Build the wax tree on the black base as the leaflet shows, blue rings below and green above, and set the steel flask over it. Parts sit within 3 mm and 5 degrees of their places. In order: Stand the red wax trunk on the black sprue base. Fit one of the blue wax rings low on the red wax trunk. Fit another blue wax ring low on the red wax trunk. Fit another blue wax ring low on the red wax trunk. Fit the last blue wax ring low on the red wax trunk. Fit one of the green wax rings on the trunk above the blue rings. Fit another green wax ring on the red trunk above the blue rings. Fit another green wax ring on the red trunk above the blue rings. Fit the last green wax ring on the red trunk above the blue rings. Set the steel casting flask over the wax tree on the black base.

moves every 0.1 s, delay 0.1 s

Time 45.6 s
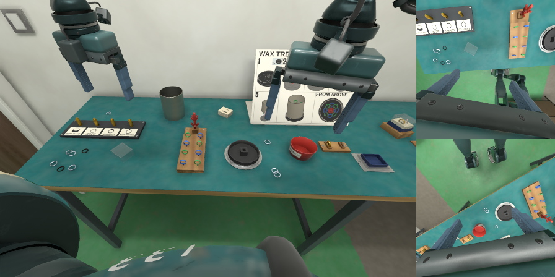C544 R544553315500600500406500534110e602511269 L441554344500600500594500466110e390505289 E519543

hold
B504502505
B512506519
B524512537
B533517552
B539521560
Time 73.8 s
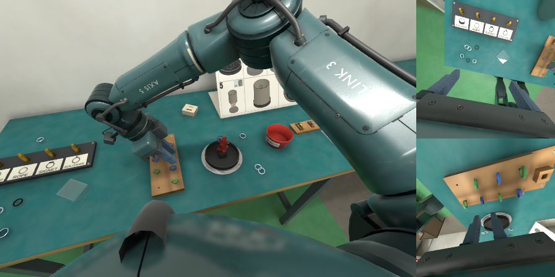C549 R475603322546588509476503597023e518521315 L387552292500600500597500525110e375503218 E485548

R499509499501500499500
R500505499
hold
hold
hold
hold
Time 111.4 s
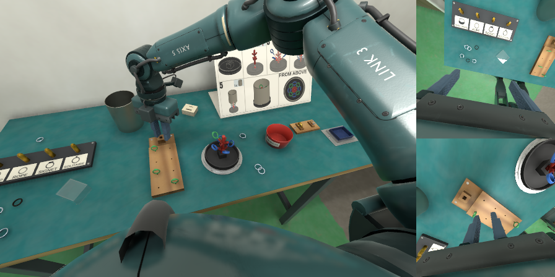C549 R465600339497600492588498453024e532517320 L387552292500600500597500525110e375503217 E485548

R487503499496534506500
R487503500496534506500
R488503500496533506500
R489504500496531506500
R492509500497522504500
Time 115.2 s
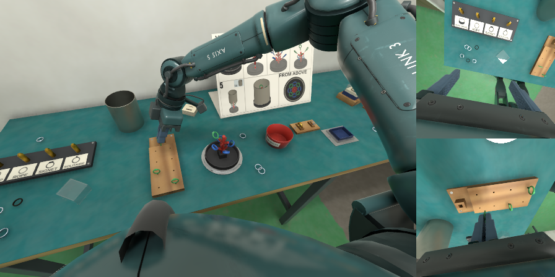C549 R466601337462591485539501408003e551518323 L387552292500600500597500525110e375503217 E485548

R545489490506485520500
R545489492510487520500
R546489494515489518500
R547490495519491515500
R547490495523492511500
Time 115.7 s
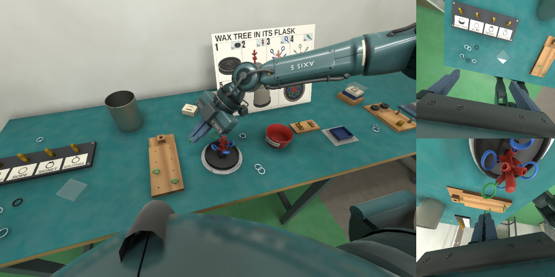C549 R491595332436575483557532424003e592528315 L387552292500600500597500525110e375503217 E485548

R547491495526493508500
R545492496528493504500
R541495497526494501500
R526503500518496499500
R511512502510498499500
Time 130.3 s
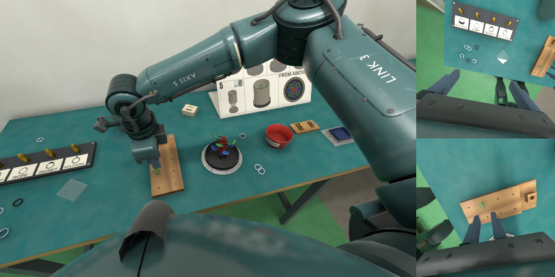C549 R464602318501600504478497598024e535522322 L387552292500600500597500525110e375503217 E485548

R496514499
R499508500
R500503500
hold
hold
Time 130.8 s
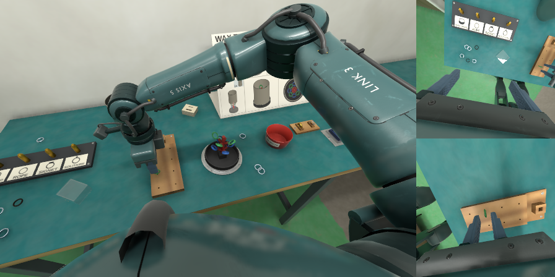C549 R462608318500600500475500597024e533528322 L387552292500600500597500525110e375503217 E485548

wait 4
R501510500500500500489
R501518500
R500516500
R500510500
R501505499
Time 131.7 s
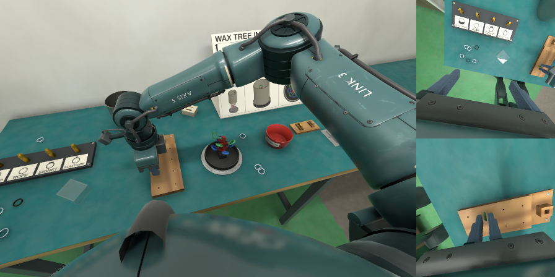C549 R462613318500600500475500597013e532531323 L387552292500600500597500525110e375503217 E485548

hold
R500500500
R499500500500500500487
hold
R500500500
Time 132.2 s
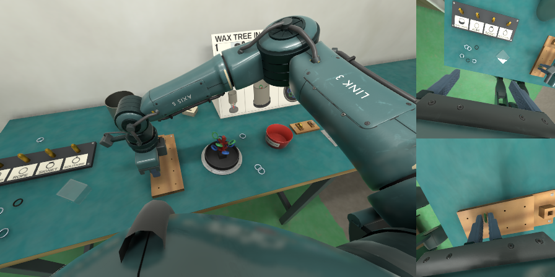C549 R462614318500600500475500597008e532532323 L387552292500600500597500525110e375503217 E485548

hold
hold
hold
R500494500
R501486501
R503477502499501500500
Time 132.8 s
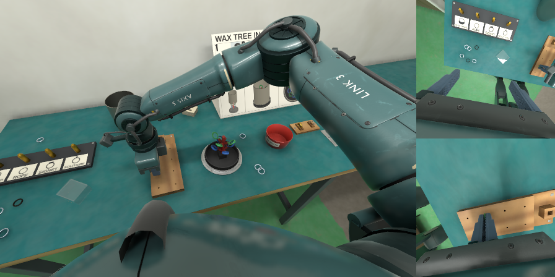C549 R462613318500600500475500597003e532531323 L387552292500600500597500525110e375503217 E485548

R508472503497503500500
R519471510492508501500
R532475515486512501500
R538478518484514502500
R539480519484515502500e546500502
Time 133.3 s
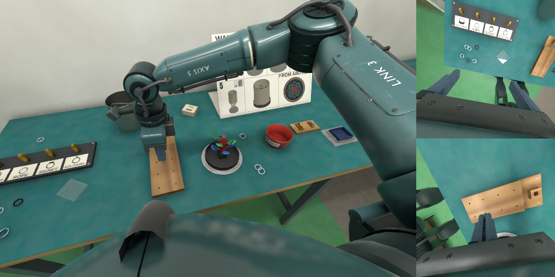C549 R471599322497599488486511598003e545526325 L387552292500600500597500525110e375503218 E485548

R539482519484515502500
R539484520483515502500
R540489520483516502500
R541493521483516502500
R541497521482516502500
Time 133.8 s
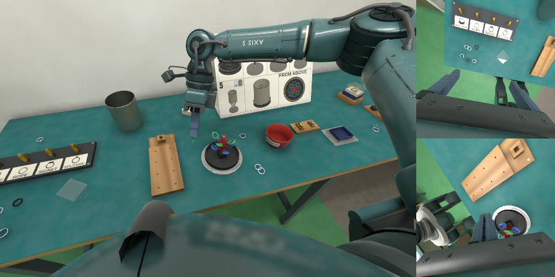C549 R492590333485591461513541590003e569529324 L387552292500600500597500525110e375503217 E485548

R540499522483516502500
R538501521484515502500
R533503518485513502500
R521510510490508501500
R508515503496504501500
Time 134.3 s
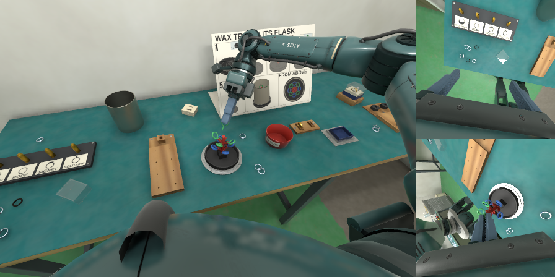C549 R514589344466573441533568566003e582537321 L387552292500600500597500525110e375503217 E485548

R501513498
R499508497
hold
R499501499
hold
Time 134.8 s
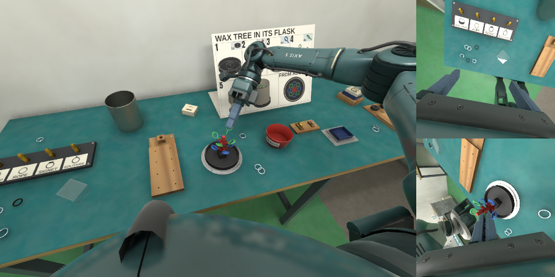C549 R516595344463571440534571562003e584541321 L387552292500600500597500525110e375503217 E485548

hold
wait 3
R500501500499500499500
R500502499499499499500
R500502498
R500502499
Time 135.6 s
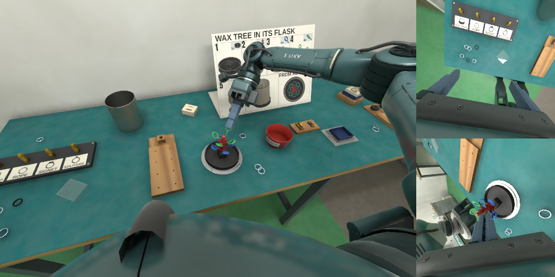C549 R516595344464571439535571562003e583541321 L387552292500600500597500525110e375503217 E485548

R500501499
R500501499
R499501499e500497500
R499502499
R499501499
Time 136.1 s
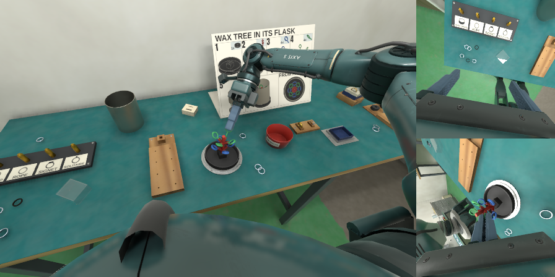C549 R516596343464571439535571562003e583540321 L387552292500600500597500525110e375503217 E485548

R499502498
R499503498
R499503498
R499502498
R499502498
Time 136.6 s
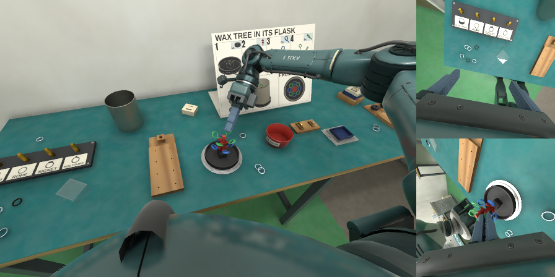C549 R515597342465571439535571562003e583540321 L387551292500600500597500525110e375503217 E485548

hold
R500501499
hold
hold
hold
R500500500500500500510
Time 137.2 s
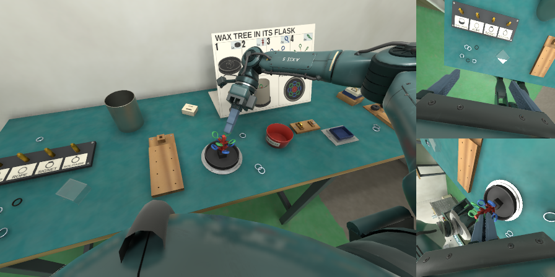C549 R515597341465571439535571562003e583541321 L387551292500600500597500525110e375503217 E485548

hold
hold
hold
hold
hold
R504494507
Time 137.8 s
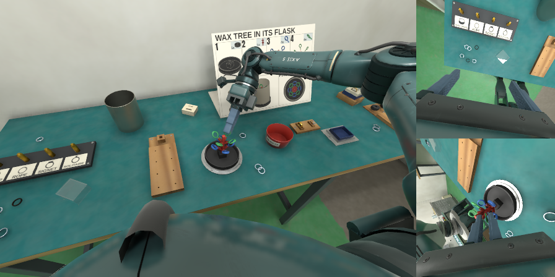C549 R515597341465571439535571562013e583541321 L387551292500600500597500525110e375503217 E485548

R505488513500500500540
R495479513503501501540
R482475511508502502540
R465482512514504503540
R452493514518506505540
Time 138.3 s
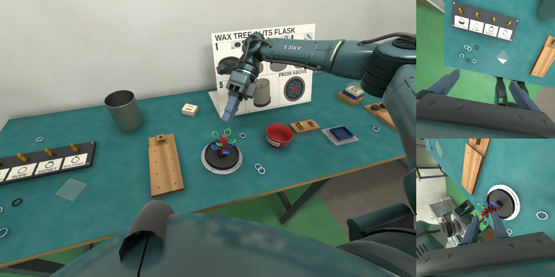C549 R512589347462573444535568565033e582537321 L387551292500600500597500525110e375503217 E485548

R445497516519506506540e483491505
R445498516520506506540e479488506
R445497516520506505540e477489505
R446497516520507506540
R445496517520507506532
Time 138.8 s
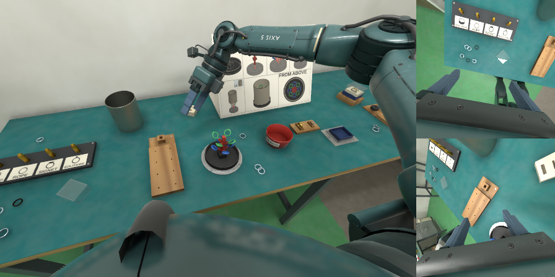C549 R484587355451584477537544581078e571532324 L387552292500600500597500525110e375503218 E485548

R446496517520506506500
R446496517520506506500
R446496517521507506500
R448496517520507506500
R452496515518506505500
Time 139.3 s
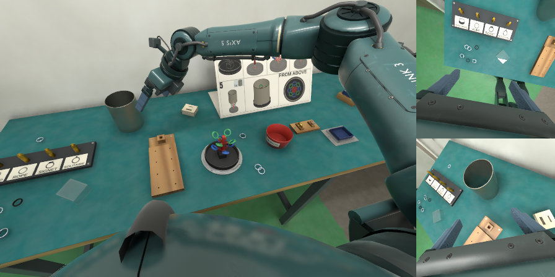C549 R454584364442580515544516588110e554527325 L387552292500600500597500525110e375503217 E485548

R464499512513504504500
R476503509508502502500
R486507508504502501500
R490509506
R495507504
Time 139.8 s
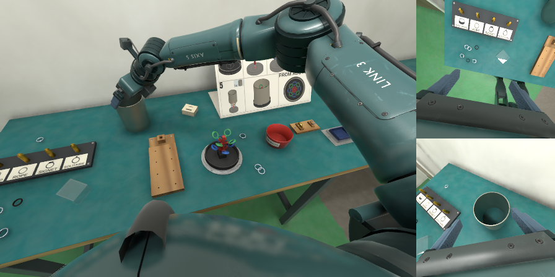C549 R436584370439571535549500587110e537526323 L387552292500600500597500525110e375503217 E485548

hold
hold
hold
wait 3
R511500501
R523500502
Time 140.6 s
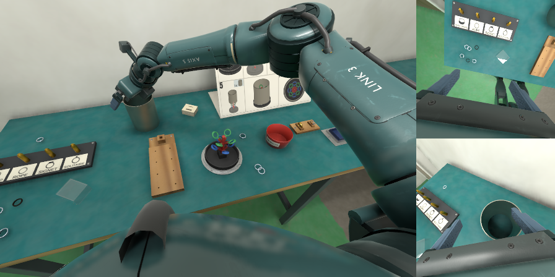C549 R435586371439571535550500587110e535528323 L387552292500600500597500525110e375503217 E485548

R531501504e527492504
R529504505e525495503
R512512508500499500500e509507502
R492518510
R482521510
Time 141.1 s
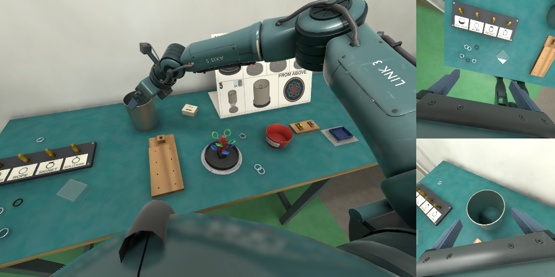C549 R447588374438571535549500587110e546527325 L387552292500600500597500525110e374503218 E485548

R482521509
R485518509
R487514508
R491510505
R495505503
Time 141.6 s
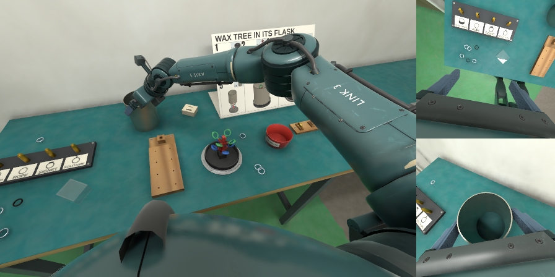C549 R438599379438571534549500587110e535539324 L387552292500600500597500525110e375503217 E485548

R498502501
hold
R500500500
hold
R500500500500500500475
R500500500
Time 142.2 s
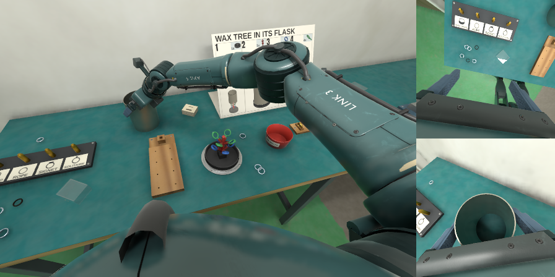C549 R437600379438571535549500587110e533541323 L387552292500600500597500525110e375503217 E485548

hold
hold
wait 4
R500491500
R501481500
R503466499
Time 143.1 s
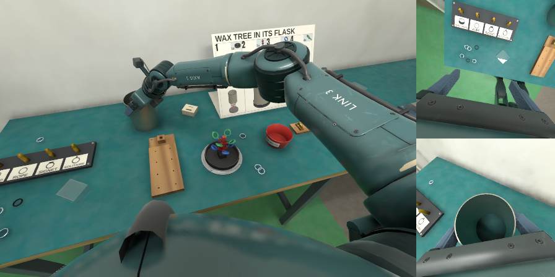C549 R437600379439571534549500587099e533540323 L387552291500600500597500525110e375503217 E485548

R507457496
R511452494
R516453491
R525461485500498500500
R535472480500497500500
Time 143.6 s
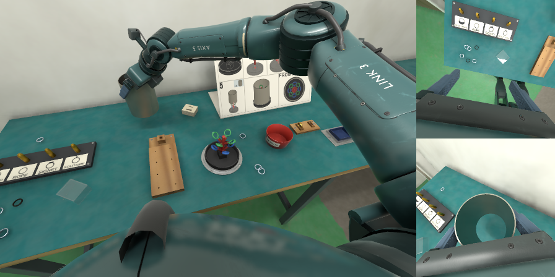C549 R442578377439571534549500587099e542526324 L387552292500600500597500525110e375503217 E485548

R541484476500497501500
R544492474500496501500e550482493
R544495474500496500500e548488491
R544495474500496500500e548494489
R544495473500496500500e548496486
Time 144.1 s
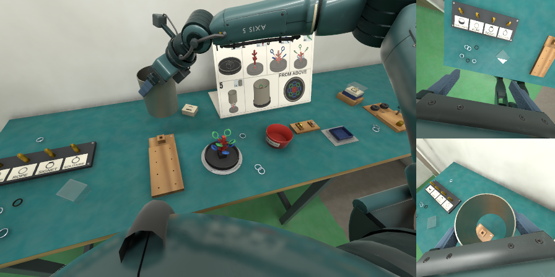C549 R463570364436571531544500590099e567515321 L387552292500600500597500525110e375503217 E485548

R544495474500496500500e548499483
R544495474500496500500e547502480
R545495473500496500500
R546495473500496500500
R546495473500496500500
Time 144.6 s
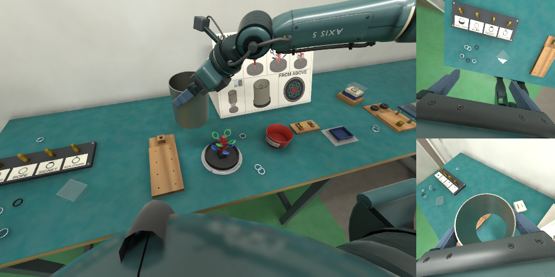C549 R488568350435571526537500593099e594515311 L387552292500600500597500525110e375503217 E485548

R540496475500496500500
R532498480500497501500
R521503487
R512507493500499500500
R505507497
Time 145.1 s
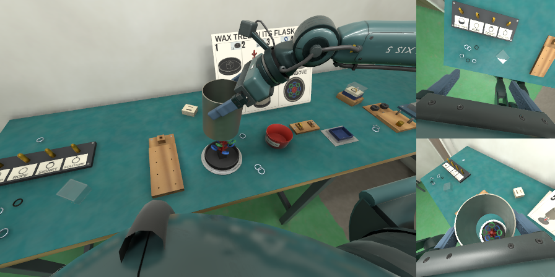C549 R507567338433571523532500595099e613523297 L387552292500600500597500525110e375503217 E485548

R501505499
R500502500
hold
R501499500
hold
hold
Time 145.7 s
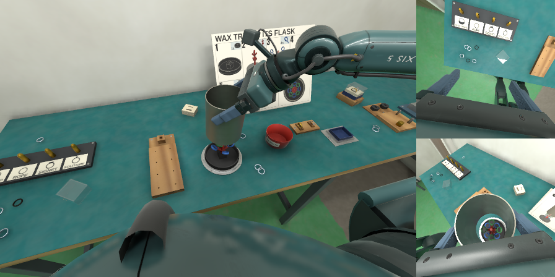C549 R508570338433571522531500595099e614525296 L387552292500600500597500525110e375503217 E485548

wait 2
R501505499
R501513499
R501521499500500499500e497501503
R500524499
R500525499500500500500
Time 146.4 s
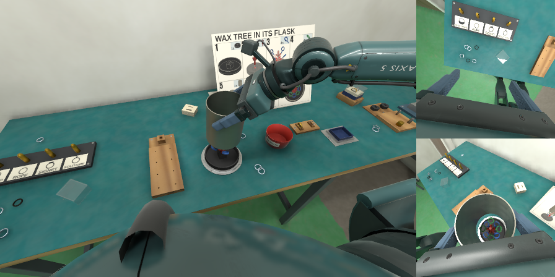C549 R509576337434572522531500595099e614525297 L387552292500600500597500525110e375503217 E485548

R500526499
R501526499
R500524499
R500519499
R501513499
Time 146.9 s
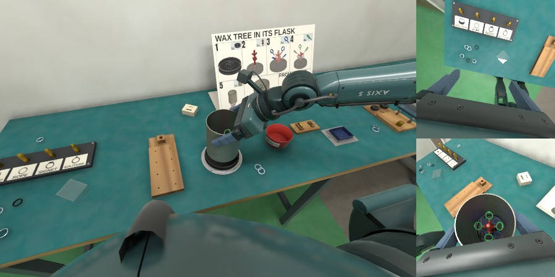C549 R509591337434572522531500595099e612529300 L387552292500600500597500525110e375503217 E485548

R501509499
R500507500e500507501
R500506500
R500504500
R500502500
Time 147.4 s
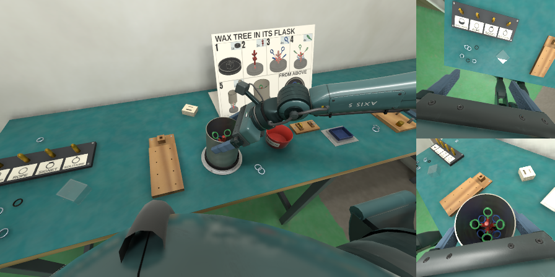C549 R509598337434572522531500595099e612533301 L387552292500600500597500525110e375503217 E485548

R500501499
hold
hold
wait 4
R501499499
hold
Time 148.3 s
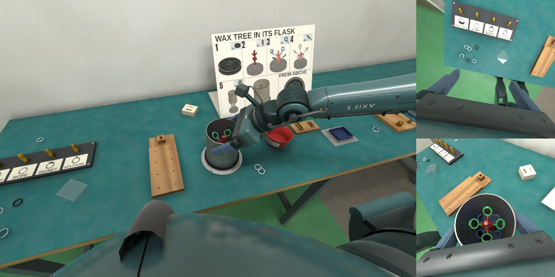C549 R509599337434572522531500595099e611533301 L387552292500600500597500525110e375503217 E485548

hold
hold
R500500500500500500511
hold
hold
hold
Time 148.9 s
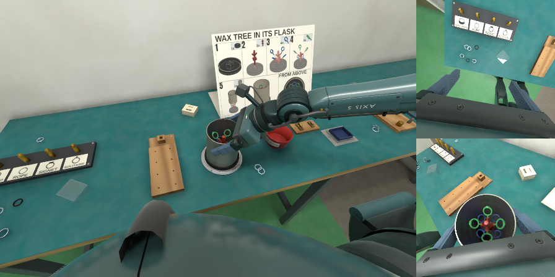C549 R509599337434571522531500595109e612533301 L387552292500600500597500525110e375503218 E485548

R503497498
R509490496
R515484495
R517481495
R518478494
